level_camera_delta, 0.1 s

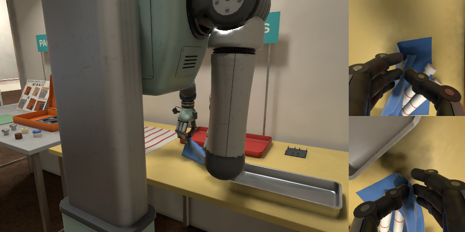R 165 401 913, 1 100 0, -91 1 -41, 0, tips 0 -4 141, 23 15 147, 0 14 144, -23 21 147. L 56 385 1116, 0 100 1, 76 0 65, 0, tips 0 5 141, 23 -15 146, 0 -13 142, -23 -25 147. Base. Camera 1281, -1 24 97, 100 2 0

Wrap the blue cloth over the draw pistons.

R495500494500493500500t500507496i500501500m500492497r500500499 L490498493500498500500t500493496i500500500m500508497r500499500 B500500500
